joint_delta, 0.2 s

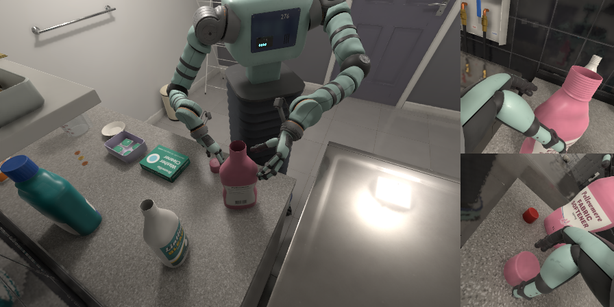R joints -11 33 6 121 72 -86 7, 340 -324 47, 1 0 -100, 89 46 1, 71, tips 13 -2 104, 18 80 107, 3 84 105. L joints 68 8 -66 66 47 -27 103, 516 -229 195, -12 -86 -50, -99 14 0, 81, tips 13 10 103, 18 -89 104, 3 -89 105. Torso joints 396. Camera 892 -381 644, -68 14 -72, 26 96 -6

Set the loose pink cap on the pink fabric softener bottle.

R495478497478479520465497t500501500i500502498m500495500 L503440497426475526492500 T499
